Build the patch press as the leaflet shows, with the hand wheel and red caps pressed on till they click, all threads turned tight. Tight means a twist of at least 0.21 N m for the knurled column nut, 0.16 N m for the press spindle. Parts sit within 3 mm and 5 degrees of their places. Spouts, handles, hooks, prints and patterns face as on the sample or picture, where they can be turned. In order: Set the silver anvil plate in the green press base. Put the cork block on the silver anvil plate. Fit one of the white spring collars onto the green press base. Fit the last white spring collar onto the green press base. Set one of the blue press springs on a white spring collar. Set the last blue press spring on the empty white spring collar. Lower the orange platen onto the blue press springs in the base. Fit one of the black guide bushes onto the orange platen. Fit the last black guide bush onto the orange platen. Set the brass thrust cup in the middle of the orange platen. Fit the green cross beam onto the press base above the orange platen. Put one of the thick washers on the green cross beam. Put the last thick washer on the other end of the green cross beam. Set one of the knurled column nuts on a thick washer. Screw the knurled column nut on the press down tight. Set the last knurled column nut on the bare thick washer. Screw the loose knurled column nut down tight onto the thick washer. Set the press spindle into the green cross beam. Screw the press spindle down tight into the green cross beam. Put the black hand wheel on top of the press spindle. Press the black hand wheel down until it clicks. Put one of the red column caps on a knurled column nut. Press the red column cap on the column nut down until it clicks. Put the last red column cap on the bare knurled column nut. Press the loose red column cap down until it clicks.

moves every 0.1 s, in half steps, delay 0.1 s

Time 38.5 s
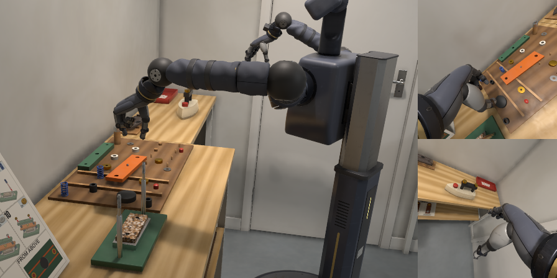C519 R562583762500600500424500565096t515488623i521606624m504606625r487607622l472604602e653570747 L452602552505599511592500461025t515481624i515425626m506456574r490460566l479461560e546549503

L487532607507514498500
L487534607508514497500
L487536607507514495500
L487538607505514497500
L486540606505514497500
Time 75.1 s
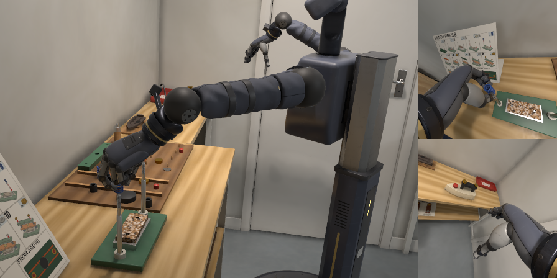C519 R562583762500600500424500565096t515488623i521606624m504606625r487607622l472604602e653570747 L457601469486595528591501542014t515468624i524438625m506440625r490458557l479459552e557552501

L501506499496500496500
L503510500
L501514501496500499500
L500516500
L500520500
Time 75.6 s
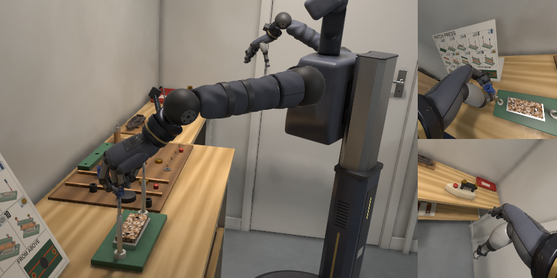C519 R562583762500600500424500565096t515488623i521606624m504606625r487607622l472604602e653570747 L457604469488596525591501542014t515468624i524438625m506440625r490458557l479459552e557552501

L500534500
L500546500
L500542500
L500532500
L501526501
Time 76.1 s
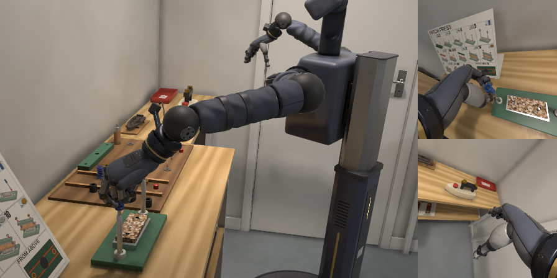C519 R562583762500600500424500565096t515488623i521606624m504606625r487607622l472604602e653570747 L457613469488596525591501542014t515468624i524438625m506440625r490458557l479459552e557556500

L501526501
L500534500
L499544501
L500554500
L500560500
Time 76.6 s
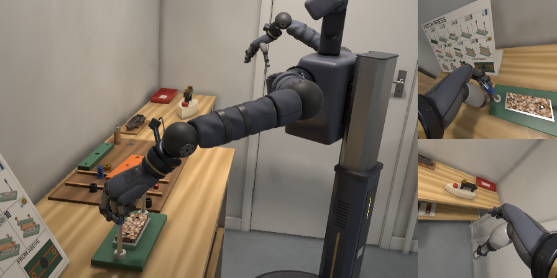C519 R562583762500600500424500565096t515488623i521606624m504606625r487607622l472604602e653570747 L457623469488596525591501542014t515468624i524438625m506440625r490458557l479459552e556562500

L500560500e493524499
L500554500t501492498i499504499l500500499e490520499
L500542500r500499499
L500528500
L501518499
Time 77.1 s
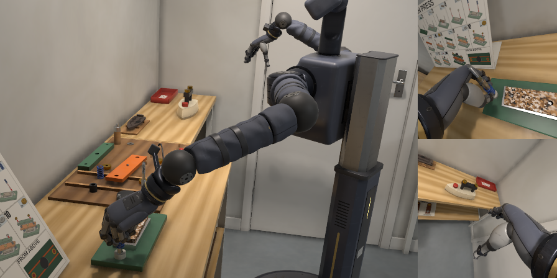C519 R562583762500600500424500565096t515488623i521606624m504606625r487607622l472604602e653570747 L457637469488596525591501542014t516467624i524438625m506440625r490457557l478459551e554568499

L501512499
L500506500t500495499i499503500m500503499
Lr499501501l500500501
hold
Li500502499
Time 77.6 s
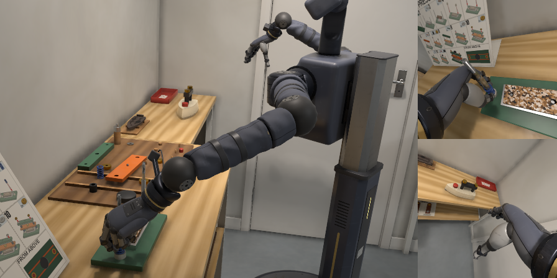C519 R562583762500600500424500565096t515488623i521606624m504606625r487607622l472604602e653570747 L457639469488596525591501542014t516468624i523438625m506440625r490458557l478459552e554569499

Lt500495499m500502499
Lt500498500i500501500m500501500
L500500500t500501500i500499500m500499500
L500498500t500502500i500498500m500498500
L500496500t500503500i500496500m500496500
L500488500t500504500i499495500m500495500
L501474501t500508500i500492500m500491500r500500502l501502502
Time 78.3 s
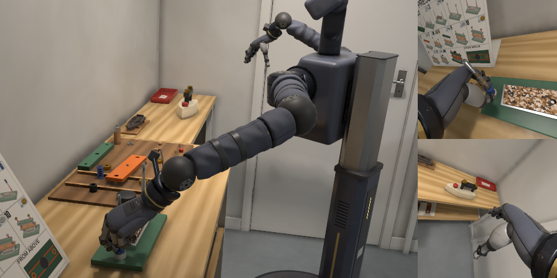C519 R562583762500600500424500565096t515488623i521606624m504606625r487607622l472604602e653570747 L457638469488596525591501542020t515471625i523435625m506437625r489458558l478459552e554568499

L503446500i500494500r500500504l501502503
L501420499m500495500r501501503l500501502
L500402500r500500502l500500502
L499394501r500500502l500500502
L500400500r500500502e503452508
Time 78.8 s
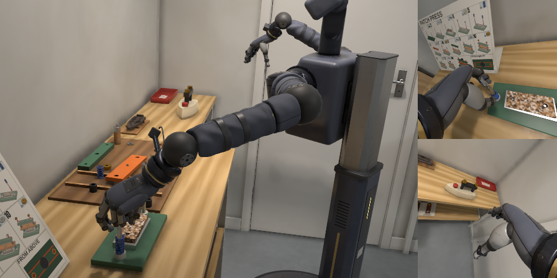C519 R562583762500600500424500565096t515488623i521606624m504606625r487607622l472604602e653570747 L457619469488596524591501542035t515478625i523428625m506429625r490459561l478460555e556558500

L499414501r500500502l501500502
L493434505r500500502
L484454512r500500502l500500502
L460476529503498500500l500500502
L437490549503496500500r500501501
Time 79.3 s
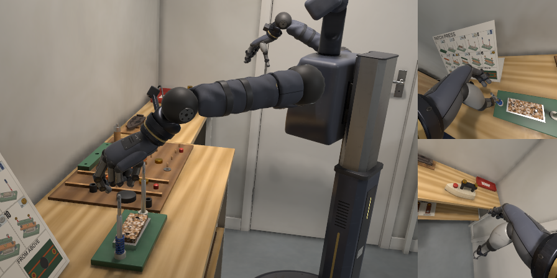C519 R562583762500600500424500565096t515488623i521606624m504606625r487607622l472604602e653570747 L455601471488596525591501542035t515478625i523428625m506429625r490458564l478461558e554550502

L421502564500496500500r500501501
L418510574500496500500e440476519
L421516582501496501500
L427518585501496501500
L434520588500494503500
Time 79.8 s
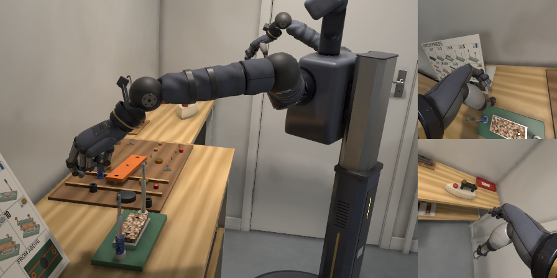C519 R562583762500600500424500565096t515488623i521606624m504606625r487607622l472604602e653570747 L434602490487596526589500546035t515478625i523428625m506429625r490459566l478461559e538545507

L440524591
L448528596501496501500
L456530600501494501500e445476537
L464530602500494500500e447472541
L472532606500496500500e450476541
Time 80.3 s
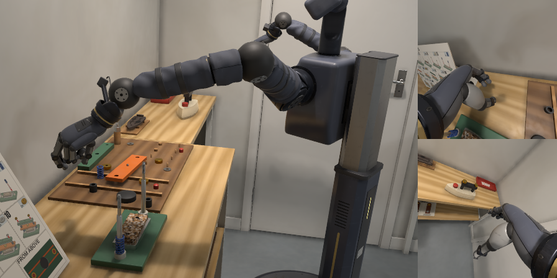C519 R562583762500600500424500565096t515488623i521606624m504606625r487607622l472604602e653570747 L420610515485596525587500550035t515478625i523428625m506429625r490459566l478461559e524539516

L480532606501496501500e454476542
L489534605504494501500
L499536606503494500500
L504538606501494501500
L510538606
